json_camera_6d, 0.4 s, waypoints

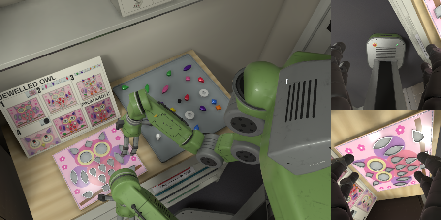R -158 117 1229, -31 57 76, 25 82 -51, 103, tips 18 -60 147, 18 59 147, -18 60 147, -18 -59 147. L -122 344 1067, -5 54 84, 11 -83 54, 126, tips 18 74 147, 18 -74 147, -18 -74 147, -18 74 147. Base. Camera 1224, 5 -54 -84
{"right": {"position": [-0.158, 0.117, 1.229], "rotation": [0.919, -0.029, 0.393, 0.246, 0.821, -0.515], "gripper": 0.103, "thumb": [0.018, -0.060, 0.147], "index": [0.018, 0.059, 0.147], "middle": [-0.018, 0.060, 0.147], "ring": [-0.018, -0.059, 0.147]}, "left": {"position": [-0.122, 0.344, 1.067], "rotation": [-0.993, -0.117, 0.018, 0.108, -0.833, 0.542], "gripper": 0.126, "thumb": [0.018, 0.074, 0.147], "index": [0.018, -0.074, 0.147], "middle": [-0.018, -0.074, 0.147], "ring": [-0.018, 0.074, 0.147]}, "base": [0.000, 0.000, 0.000]}

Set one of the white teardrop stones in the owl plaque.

{"right": {"position": [-0.125, 0.115, 1.279], "rotation": [0.948, 0.306, 0.088, -0.214, 0.817, -0.536], "gripper": 0.078, "thumb": [0.018, -0.049, 0.147], "index": [0.018, 0.041, 0.147], "middle": [-0.018, 0.042, 0.147], "ring": [-0.018, -0.041, 0.147]}, "left": {"position": [-0.122, 0.344, 1.067], "rotation": [-0.993, -0.117, 0.017, 0.108, -0.833, 0.542], "gripper": 0.126, "thumb": [0.018, 0.074, 0.147], "index": [0.018, -0.074, 0.147], "middle": [-0.018, -0.074, 0.147], "ring": [-0.018, 0.074, 0.147]}, "base": [0.000, 0.000, 0.000]}
